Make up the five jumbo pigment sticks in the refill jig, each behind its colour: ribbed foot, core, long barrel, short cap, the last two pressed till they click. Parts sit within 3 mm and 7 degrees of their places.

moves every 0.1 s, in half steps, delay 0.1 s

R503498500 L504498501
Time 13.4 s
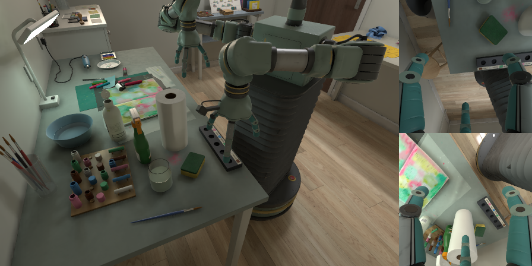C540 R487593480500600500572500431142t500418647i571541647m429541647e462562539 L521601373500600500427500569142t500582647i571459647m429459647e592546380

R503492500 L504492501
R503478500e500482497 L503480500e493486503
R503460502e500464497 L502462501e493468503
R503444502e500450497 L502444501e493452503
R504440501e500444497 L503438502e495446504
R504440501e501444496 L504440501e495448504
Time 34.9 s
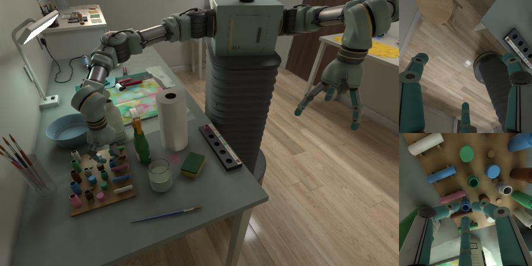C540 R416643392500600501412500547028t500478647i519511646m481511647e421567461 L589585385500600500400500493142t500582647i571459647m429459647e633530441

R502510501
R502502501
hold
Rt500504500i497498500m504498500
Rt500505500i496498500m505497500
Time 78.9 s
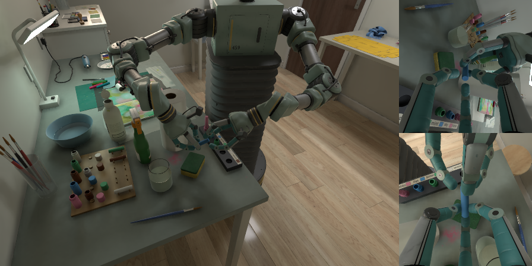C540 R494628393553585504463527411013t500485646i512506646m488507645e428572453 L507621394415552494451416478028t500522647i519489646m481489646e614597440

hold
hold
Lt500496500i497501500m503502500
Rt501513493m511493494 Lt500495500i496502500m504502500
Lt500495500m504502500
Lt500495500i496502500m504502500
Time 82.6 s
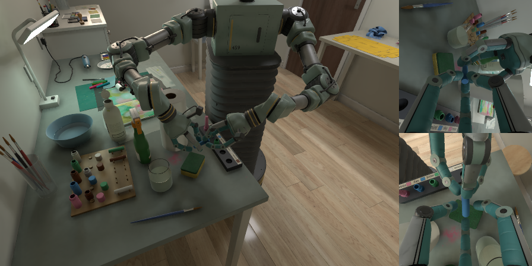C540 R494627393553585504463527411035t500475646i523513647m478513646e428571453 L505622394415552494451416478009t500511646i511493646m489494646e613598440

R489474502 L512490511
R474450501502504501500 L521484522501500496500
R459420505507512505500 L525478547504498474500
R451402514513522507500 L519476573511496451500i489507494m512508493
R447384526520534510500 L509476587513492430500t500489495i488508493m514509492e465380456
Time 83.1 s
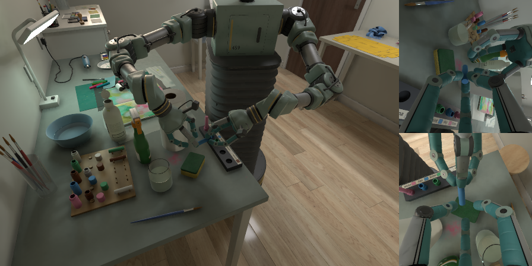C540 R490620393553585503460528413035t500475646i523513647m478513646e426568454 L508621398417556494446419477009t500511646i511493646m489494647e616595439

R445376539526546511500 L502482590514490419500t500488494i486509491m515510490e423362457
R446372552530554514500 L496486591514488412500i485509491m516510490
R447374560530558517500 L498488589511486412500
R448378569530562517500 L498496589509486418500
R446382572532566518500 L502502587507488431500
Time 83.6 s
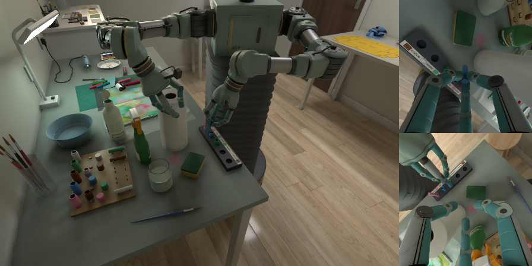C540 R477592402545589503429538440035t500475646i523513647m478513646e419553463 L510618418467594498412468464008t500511646i511493646m489494646e599564431

R438388573532570518500 L505512572505492455500
R427398571530572517500 L507518552502496477500
R419418562527570517500 L507516527
R409442551526568516500
R404474537521564515500
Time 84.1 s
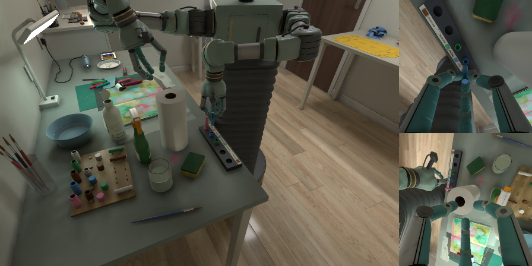C540 R460568418534594502406534497035t500475646i523513647m478513646e414543475 L511621433500600500409500458008t500511646i511493646m489494646e581554433

R402502523520560514500
R403538509518562516500
R406566497517568517500
R415594488516574519500
R426612484514578518500 L503496502
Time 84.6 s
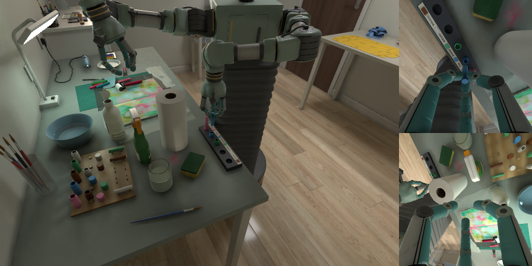C540 R434574422523597502418518555035t500475646i523513647m478513646e409546484 L511622433500600500409500458008t500511646i511493646m489494646e581554433

R440626481512578518500
R452632481510576517500
R464636482508574516500
R473638483506572516500
R479640485502568514500
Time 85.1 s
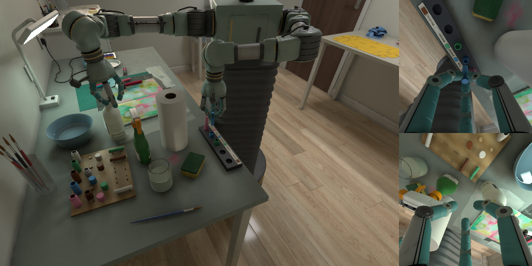C540 R422601417512599502459503591035t500475646i523513647m478513646e407554485 L511622433500600500409500458008t500511646i511493646m489494646e581554433

R487638488501562513500
R491626491500552510500
R496612495499542509500
R498594499498528506500
R500576500499518504500
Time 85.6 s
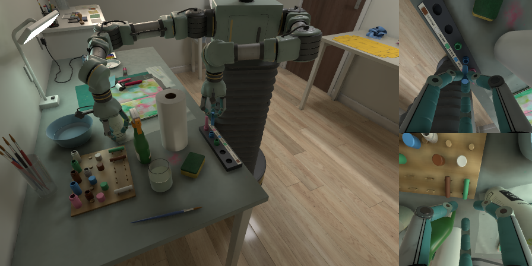C540 R418633414502600501505499600035t500475646i523513647m478513646e408563483 L511622433500600500409500458008t500511646i511493646m489494646e581554433

R502544501
R502516501499504502500
hold
hold
hold
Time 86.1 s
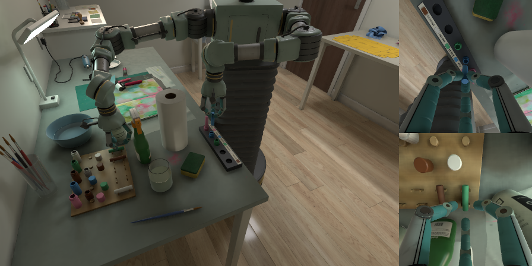C540 R417644414501600500513499599035t500475646i523513647m478513646e409567482 L511622433500600500409500458008t500511646i511493646m489494646e581554433

hold
hold
Re502492494
hold
hold
hold
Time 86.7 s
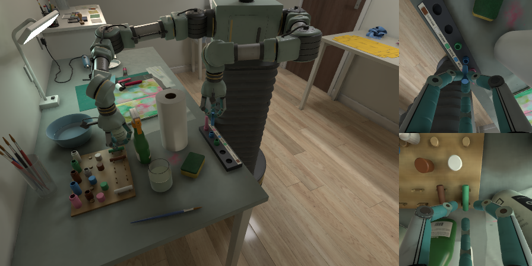C540 R417644414501600500513500599035t500475646i523513647m478513646e409565481 L511622433500600500409500458008t500511646i511493646m489494646e581554433

hold
L500520500506500499500
R502496501 L498542496514500498500
L497552490525500496500
L498544486533500494500
L499530487528500495500
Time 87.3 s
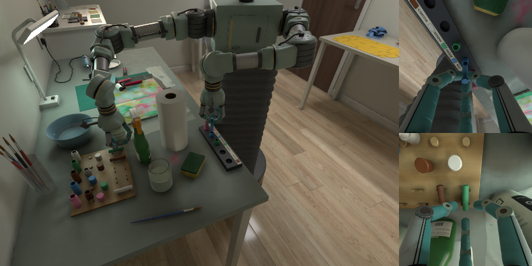C540 R417644414500600500513500599035t500475646i523513647m478513646e409565481 L510629432502599511409507458008t500511646i511493646m489494646e579559433

L500520493518500498500
L502510494
L503502495500500500500
L502498504489500502500
L502496514478500504500
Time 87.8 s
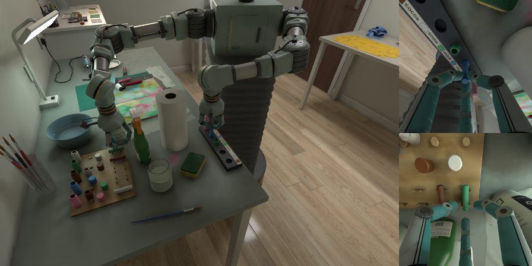C540 R417644414500600500513500599035t500475646i523513647m478513646e409565481 L510633430504597522409513460008t500511646i511493646m489494646e576564434

L504498522469500505500
L505500523469500505500
L504506518479500502500
L504506508
L502504501
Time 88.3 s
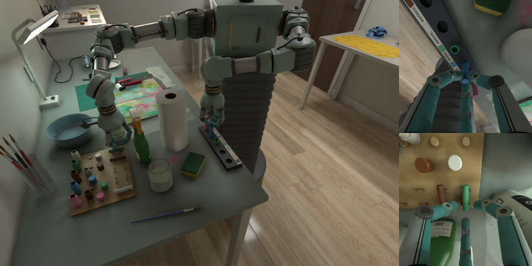C540 R417643414500600500513500599035t500475646i523513647m478513646e409565481 L511634433501600502409502458008t500511646i511493646m489494646e579562433

hold
hold
L502498504
hold
Li486510491m515510490
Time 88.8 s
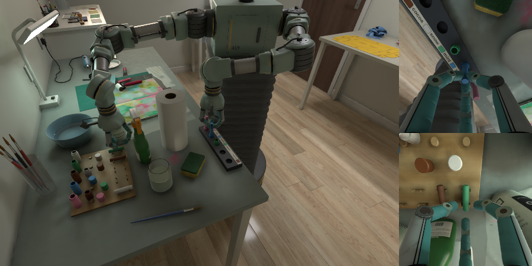C540 R417644414500600500513500599035t500475646i523513647m478513646e409565481 L510635433501600502409502458008t500511646i511493646m489494646e579562433

hold
Lt500494497i493505496m508505496
Lt500499500i499500500m500500501
Lt500501500i501499500m499499500
Lt500503500i502498500m498499500
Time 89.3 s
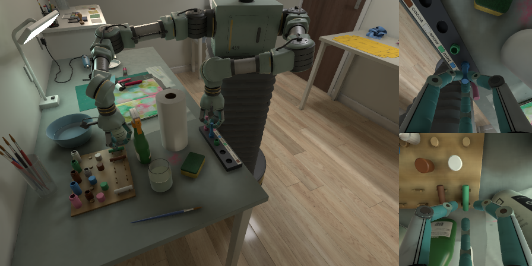C540 R417644414500600500513500599035t500475646i523513647m478513646e409565481 L510635433501600502409502458011t500513647i512493646m488493647e579562433

Lt500504499i503498499m497498499
Lt500509500i507496500m493496500
Lt500507500i506497501
Li503498501m496497500
hold
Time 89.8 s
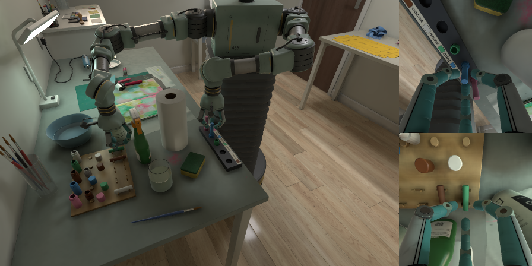C540 R417644414500600500513500599035t500475646i523513647m478513646e409565481 L510635433501600502409502458026t500521647i518489646m482490647e579562433

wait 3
R500512503 Li501500500
R500526503
R500534503
R502528501
R503516502
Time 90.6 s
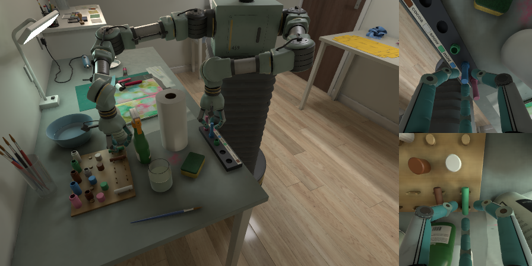C540 R417648414500600500513500599035t500475646i523513647m478513646e410567481 L510635433501600502409502458028t500522647i519489647m481489647e579562433

R502506504499500502500
R502498504
Rt500503501i496498500m503498501
Rt500504501i495497500m504498501
Rt500505500m504498500
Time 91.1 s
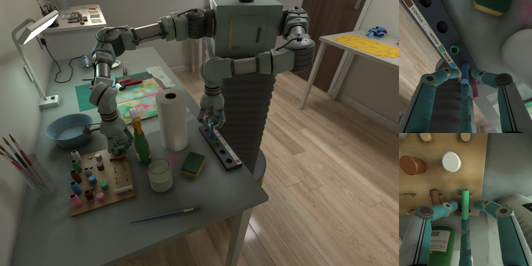C540 R417650414500600500513500599034t500475646i522513647m478513647e410568480 L510635433501600502409502458028t500522647i519489647m481489647e579562433

Rt500506500i495497500m506497500
Rt500506500i495497500m506497500
Rt500505500i495497500m505497500
Rt500506500i495497500m506496500
Rt500506499i495497499m506496499
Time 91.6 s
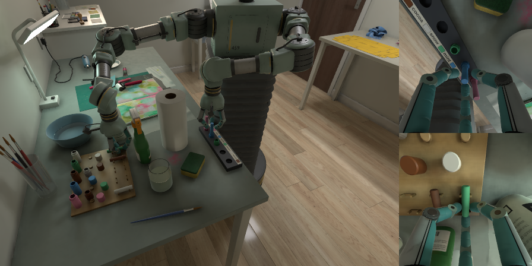C540 R417650414500600500513500599017t500484647i514508647m486509647e410568480 L510635433501600502409502458028t500522647i519489647m481489647e579562433

Rt500504498i495497497m505497497
Rt500508495i489494493m511493493
Rt500512493i483490489m516490489
Rt500513493
hold
